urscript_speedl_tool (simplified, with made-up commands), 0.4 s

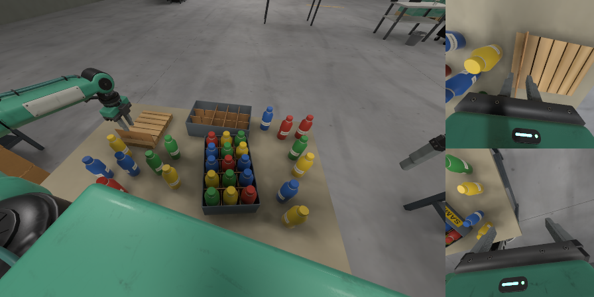R 482 290 165, 0 100 0, 95 0 -31, 110. L -429 465 500, 0 100 0, 18 0 98, 28. Base. Head 18 51. Camera 587, 0 78 62, 100 0 0

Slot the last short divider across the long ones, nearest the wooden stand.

right: speedl(in_tool([0.000, 0.000, 0.000, 0.00, 0.00, 0.00]), a=5)
right: rq_move(0)
left: speedl(in_tool([0.000, 0.000, 0.021, 0.00, 0.00, 0.00]), a=5)
left: rq_move(190)
set_base([0.000, 0.000, 0.000])
set_head([0.00, 0.00])
